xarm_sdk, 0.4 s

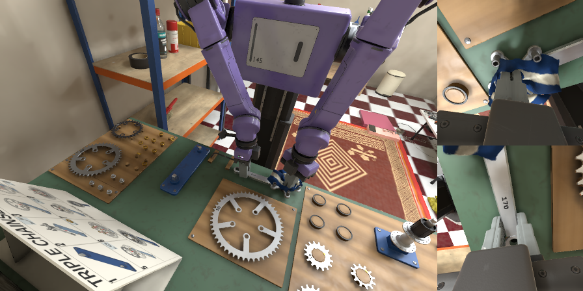R 343 10 11, -1 14 -99, 100 4 0, 21. L 344 163 35, 0 1 -100, -55 -84 -1, 3. Base. Camera 840 99 546, -70 -28 -65, -43 90 8
right.set_servo_cartesian([342.6, 9.9, 10.6, 180.0, -8.3, 92.5])
right.set_gripper_position(191)
left.set_servo_cartesian([344.3, 162.5, 35.0, -179.7, 0.1, -33.1])
left.set_gripper_position(25)
base.move(0.0, 0.0, 0.0)

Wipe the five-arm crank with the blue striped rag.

right.set_servo_cartesian([342.9, 10.0, 10.9, 179.9, -8.2, 92.5])
right.set_gripper_position(0)
left.set_servo_cartesian([365.7, 192.0, 28.9, -179.8, 0.1, -33.1])
left.set_gripper_position(46)
